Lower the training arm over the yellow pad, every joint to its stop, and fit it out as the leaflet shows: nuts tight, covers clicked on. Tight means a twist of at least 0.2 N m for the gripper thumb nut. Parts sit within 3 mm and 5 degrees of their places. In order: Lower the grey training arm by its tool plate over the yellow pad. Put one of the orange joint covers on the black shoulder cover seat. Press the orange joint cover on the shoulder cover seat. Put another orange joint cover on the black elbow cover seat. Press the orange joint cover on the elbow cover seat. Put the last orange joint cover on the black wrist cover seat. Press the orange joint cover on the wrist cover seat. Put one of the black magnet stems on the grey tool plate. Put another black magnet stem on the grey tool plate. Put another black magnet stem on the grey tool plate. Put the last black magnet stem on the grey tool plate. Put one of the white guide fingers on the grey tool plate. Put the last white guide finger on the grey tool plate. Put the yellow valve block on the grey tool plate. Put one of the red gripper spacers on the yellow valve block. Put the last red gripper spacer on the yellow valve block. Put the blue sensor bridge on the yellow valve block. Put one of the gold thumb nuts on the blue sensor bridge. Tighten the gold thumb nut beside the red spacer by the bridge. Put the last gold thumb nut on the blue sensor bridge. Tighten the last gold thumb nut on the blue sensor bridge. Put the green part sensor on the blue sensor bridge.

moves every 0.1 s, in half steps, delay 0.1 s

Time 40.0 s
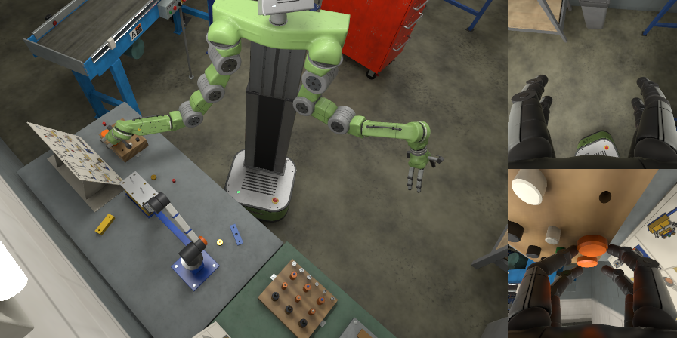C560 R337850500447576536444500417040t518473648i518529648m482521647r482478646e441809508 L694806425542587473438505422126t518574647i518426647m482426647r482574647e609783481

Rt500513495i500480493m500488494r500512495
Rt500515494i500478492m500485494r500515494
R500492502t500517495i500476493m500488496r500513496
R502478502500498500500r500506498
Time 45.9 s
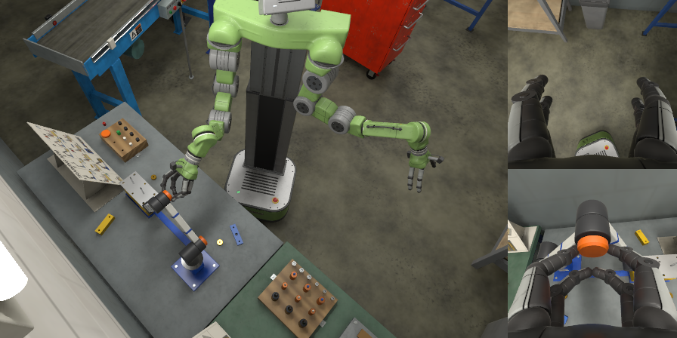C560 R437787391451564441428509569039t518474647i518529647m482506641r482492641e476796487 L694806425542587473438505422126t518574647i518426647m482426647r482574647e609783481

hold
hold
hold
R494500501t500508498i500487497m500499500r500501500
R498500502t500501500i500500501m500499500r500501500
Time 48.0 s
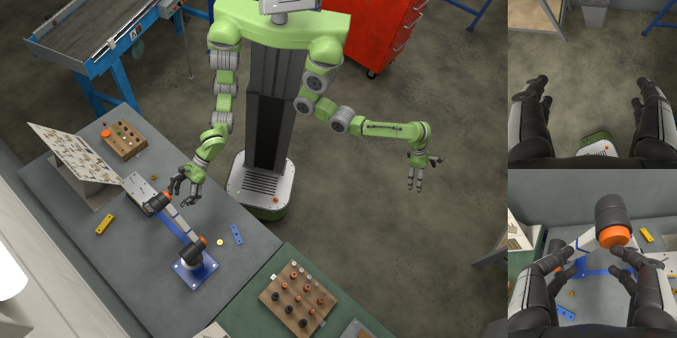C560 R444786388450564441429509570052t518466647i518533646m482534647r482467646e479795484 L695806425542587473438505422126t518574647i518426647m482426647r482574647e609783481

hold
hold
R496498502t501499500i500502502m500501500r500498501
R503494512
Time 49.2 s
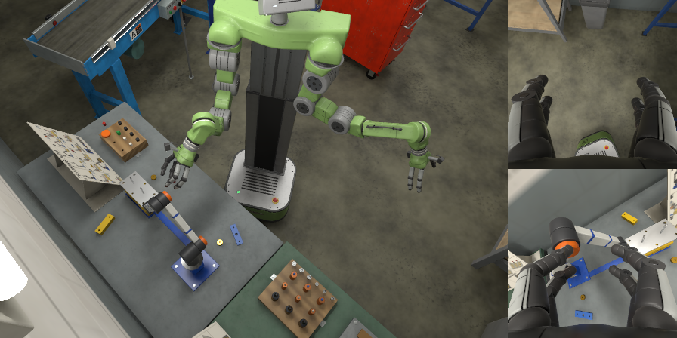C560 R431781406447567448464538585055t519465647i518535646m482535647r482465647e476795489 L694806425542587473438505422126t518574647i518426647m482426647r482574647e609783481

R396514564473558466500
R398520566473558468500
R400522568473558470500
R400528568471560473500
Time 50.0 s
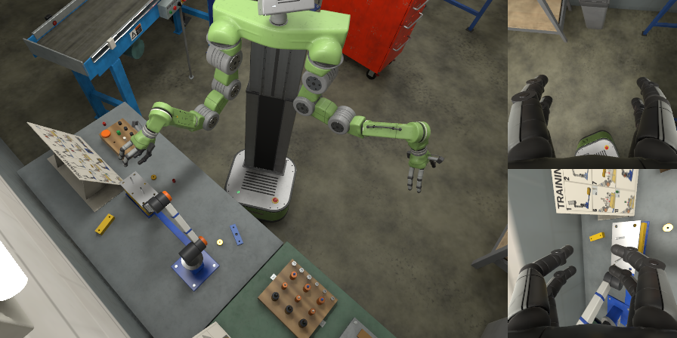C560 R387793435441574467556567549055t519465647i518535646m482535647r482465647e460801496 L694806425542587473438505422126t518574647i518426647m482426647r482574647e610783481

R419540580468560481500
R420542586468562483500
R424540588468562485500
R428542589469560487500
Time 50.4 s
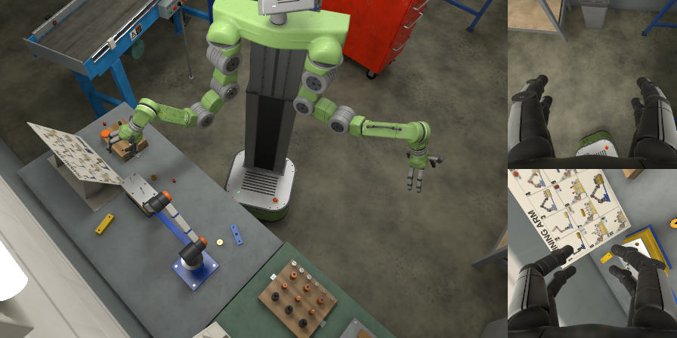C560 R369802452439576477577563502055t519465647i518535646m482535647r482465647e454805502 L694806425542587473438505422126t518574647i518426647m482426647r482574647e610783481

R430544589469562489500
R432546591467562489500
R432548589467562491500
R434550589467562493500
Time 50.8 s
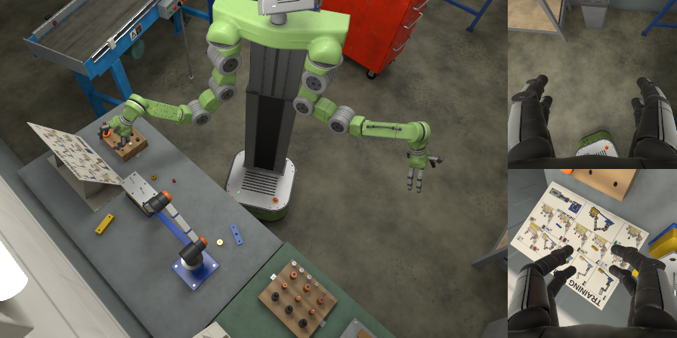C560 R356811469438577485574552458055t519465647i518535646m482535647r482465647e450807508 L694806425542587473438505422126t518574647i518426647m482426647r482574647e610783481

R434550589467562495500
R434552589466564497500
R434552587466564499500
R436554586466562501500
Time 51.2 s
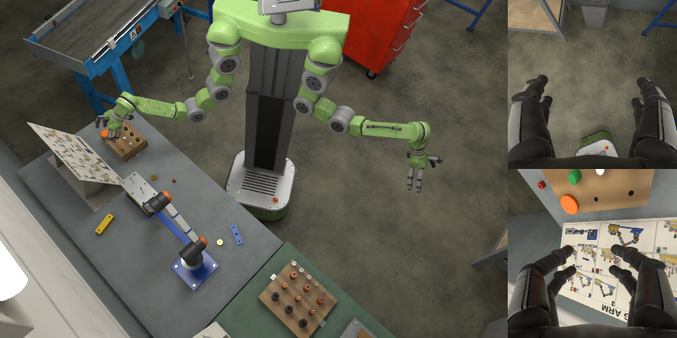C560 R339823491437577497541530414055t519465647i518535646m482535647r482465647e446809513 L694806425542587473438505422126t518574647i518426647m482426647r482574647e610783481

R438560584468562503500
R443566578468560505500
R459568556472550505500
R477568534480538504500
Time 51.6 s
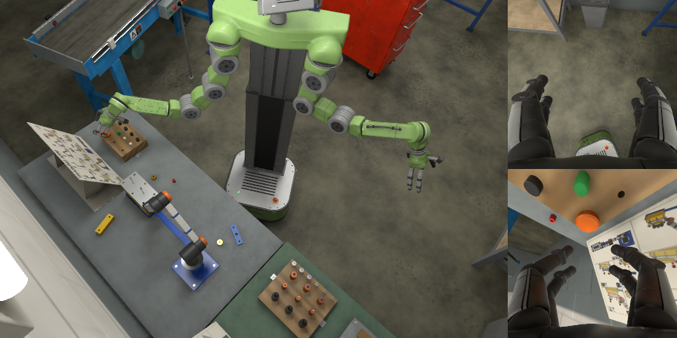C560 R326837509437577507498507400055t519465647i518535646m482535647r482465647e440808517 L694806425542587473438505422126t518574647i518426647m482426647r482574647e610783481

R491558515488522503500
R500546502
R502530498
R502514498
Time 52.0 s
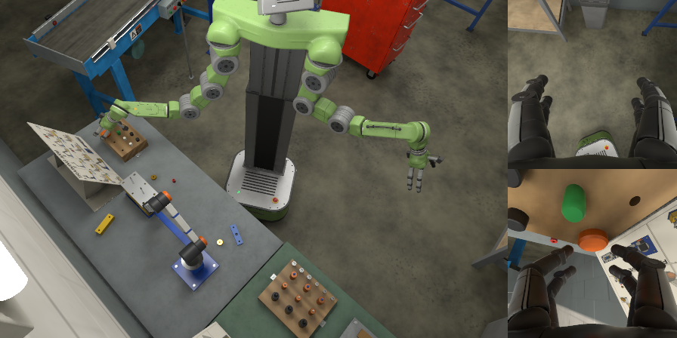C560 R324848512437577510484499401055t519465647i518535646m482535647r482465647e439809518 L694806425542587473438505422126t518574647i518426647m482426647r482574647e610783481

hold
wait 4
R502500502
R504500502
hold
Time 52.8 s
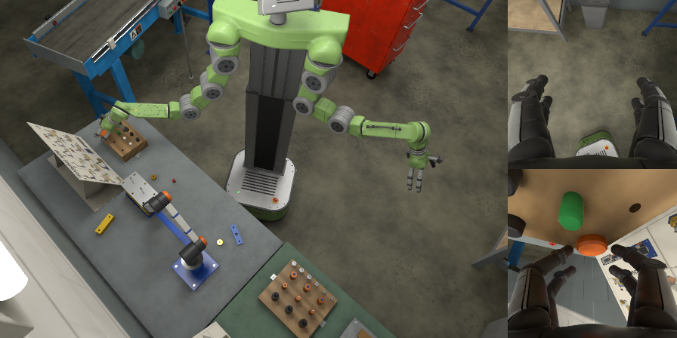C560 R324850511437577510485500401055t519465647i518535646m482535647r482465647e439809518 L694806425542587473438505422126t518574647i518426647m482426647r482574647e609783481

R502498500
hold
hold
R500500502t500506500i500495500m500494500r500506500
R498500502502498500500t500512500i500489500m500489500r500512500
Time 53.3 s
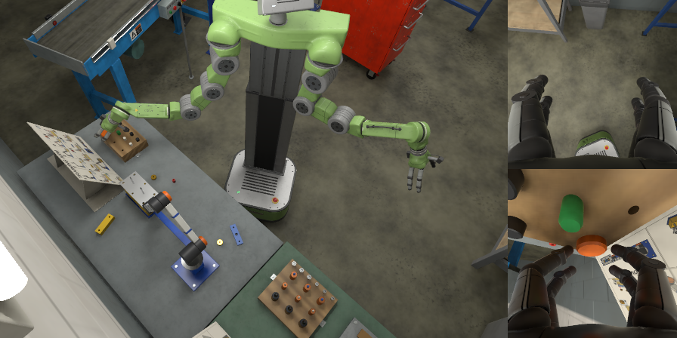C560 R324850511437577510485500401055t519465647i518535646m482535647r482465647e440809518 L694806425542587473438505422126t518574647i518426647m482426647r482574647e609783481

Rt500513500i500488500m500488500r500513500
R500500502t500513500i500488500m500488500r500513500
Rt500504498i500495498m500497498r500504498
Rt500509496i500486496m500492497r500508496
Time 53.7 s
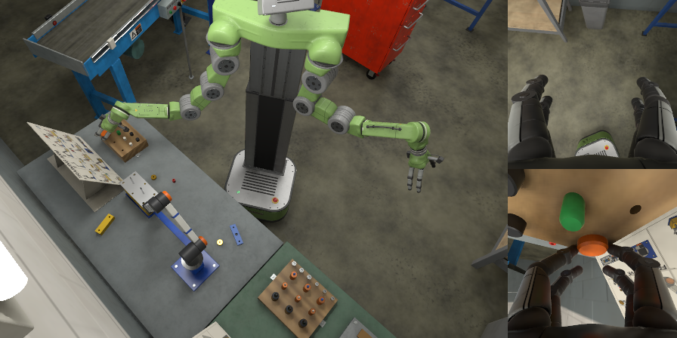C560 R324850511437577510485501401041t519473648i518530648m482523647r482478647e440809518 L694806425542587473438505422126t518574647i518426647m482426647r482574647e609783481

Rt500514494i500478492m500487494r500513493
Rt500515495
R502492502t500517495i500476493m500490497r500510497
R502480502i500477493r500504499
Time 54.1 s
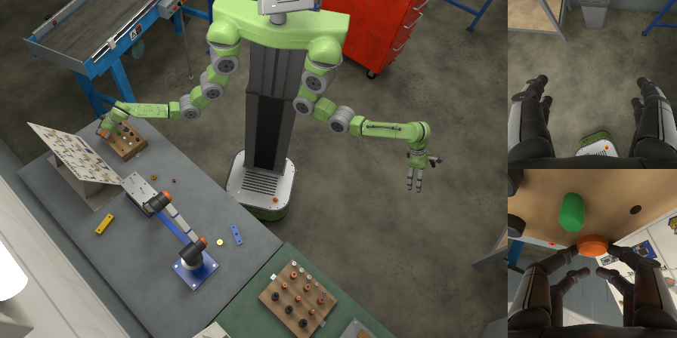C560 R324850511437577510485501401039t519474647i518529646m482511642r482490641e439809518 L694806425542587473438505422126t518574647i518426647m482426647r482574647e609783481

R504460498506490501500m500498500r500502500
R511442491514476499500
R530438473526458498500
R550442453538440498500
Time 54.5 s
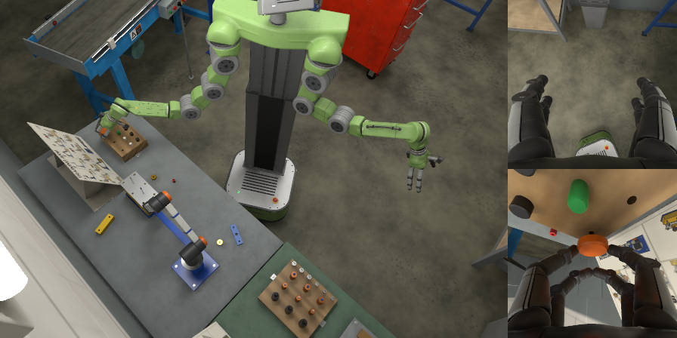C560 R325843510436576508494506400039t519474647i518529646m482507641r482493641e440809518 L694806425542587473438505422126t518574647i518426647m482426647r482574647e609783481

R568452435546428498500
R579460422550422499500
R585466418553418503500
R585470418553418505500
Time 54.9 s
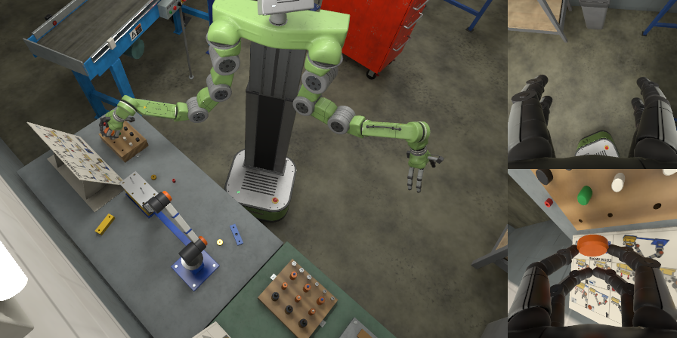C560 R339832496434575500541536416039t519474647i518529646m482507641r482493641e449812516 L694806425542587473438505422126t518574647i518426647m482426647r482574647e609783481

R582472416553418507500
R582474416553418509500
R580478414553420511500
R582482412554420515500
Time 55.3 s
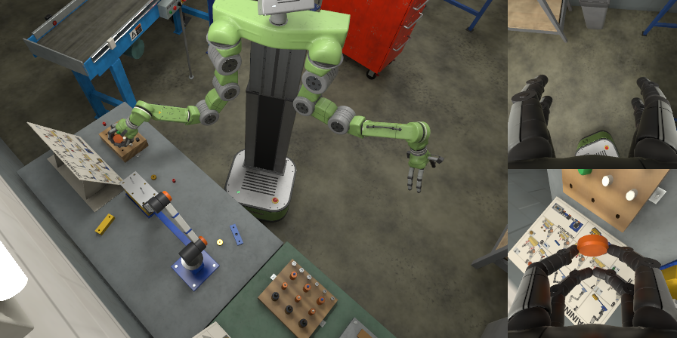C560 R357826478433574489574562474039t519474647i518529646m482507641r482493641e460814514 L694806425542587473438505422126t518574647i518426647m482426647r482574647e609783481

R584486414554420517500
R587490417552420519500
R589490421552420521500
R593490425553422525500
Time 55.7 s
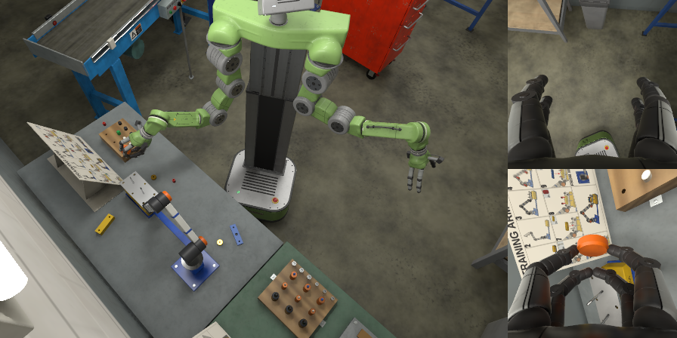C560 R375823458434572479560568543039t519474647i518529646m482507641r482493641e469815514 L694806425542587473438505422126t518574647i518426647m482426647r482574647e609783481

R596496429553422527500
R598504428553422529500
R598512428551424531500
R594520429551426533500
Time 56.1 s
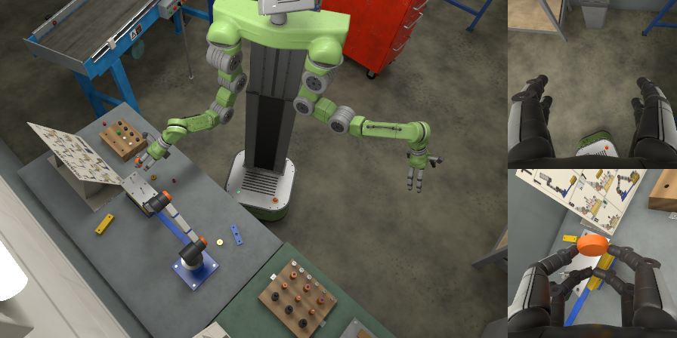C560 R396822442434569469508547588039t519474647i518529646m482507641r482493641e477815516 L694806425542587473438505422126t518574647i518426647m482426647r482574647e609783481

R592526429552426535500e515506511
R588532431550428535500e511508505
R566538435543436534500e506506499
R537540442535448529500e501504492
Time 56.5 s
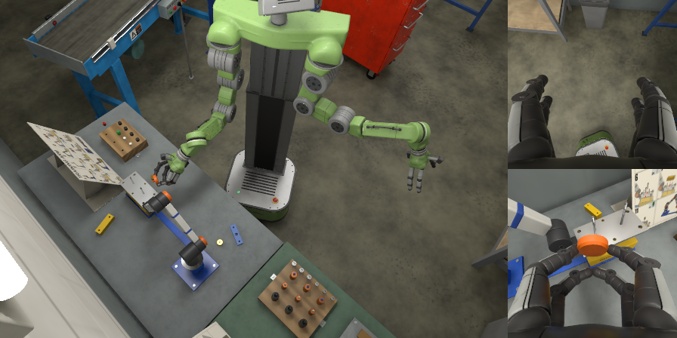C560 R416827426436565460452505587039t519474647i518529646m482507641r482493641e480816518 L694806425542587473438505422126t518574647i518426647m482426647r482574647e610783481

R504538455522464520500e497502488
R483534471513478513500e495502488
R481522486e495502492
R487510495500496502500e498502496
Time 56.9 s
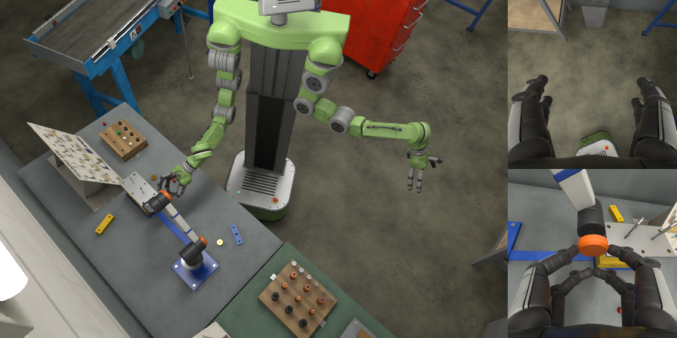C560 R419835416437563455431480569039t519474647i518529646m482507641r482493641e480816515 L694806425542587473438505422126t518574647i518426647m482426647r482574647e610783481

Re498502500
hold
hold
hold
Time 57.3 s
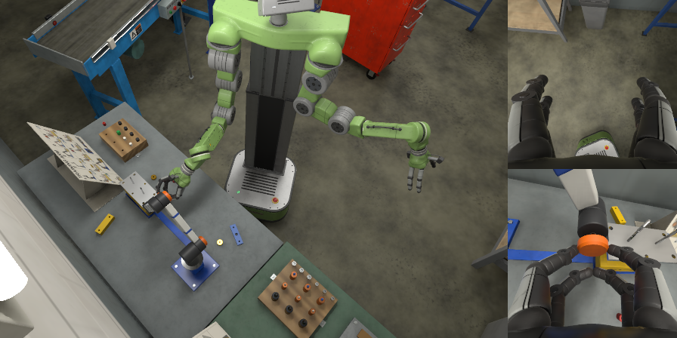C560 R418836415437563454430479568039t519474647i518529646m482507641r482493641e480816515 L694806425542587473438505422126t518574647i518426647m482426647r482574647e610783481

hold
hold
R496500502
hold
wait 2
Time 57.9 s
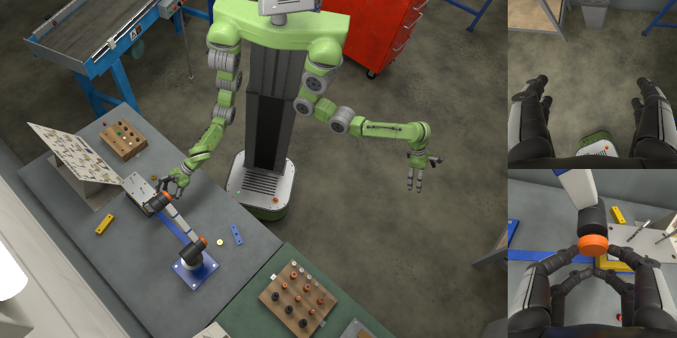C560 R418836415437562454430479568039t519474647i518529646m482507641r482493641e480816515 L694806425542587473438505422126t518574647i518426647m482426647r482574647e610783481

R498500502
R496502500500498500500
R492500499
R491500495
R489500493
R489500493
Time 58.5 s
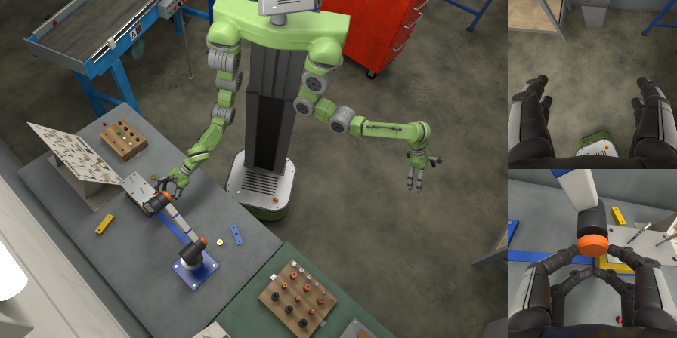C560 R417837414437562453429479567039t519474647i518529646m482507641r482493641e479816514 L694806425542587473438505422126t518574647i518426647m482426647r482574647e610783481

R489498493t499514496i501480495m500501501r500499501
R491500495t499516495i501478494m500499500r500501500
Ri501477493m500498499
R494500499r500502499
